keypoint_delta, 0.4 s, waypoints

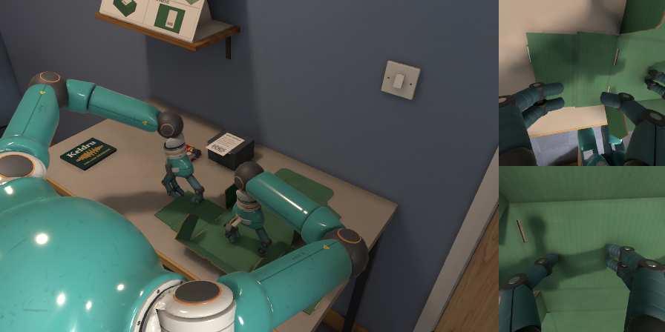R 13 852 771, 0 100 1, -80 -1 60, 72, tips 0 -45 146, 12 44 146, -12 44 146. L -162 815 903, 15 98 -16, 78 -21 -59, 48, tips 0 33 129, 12 -32 131, -12 -31 130. Base. Camera 871, 1 61 79, 100 -2 0

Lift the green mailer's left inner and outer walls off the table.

R500512499505499495497501500t500501500i500505501m500499500 L450527533505499507512500500t500500500i500500500m500500500 B500500500
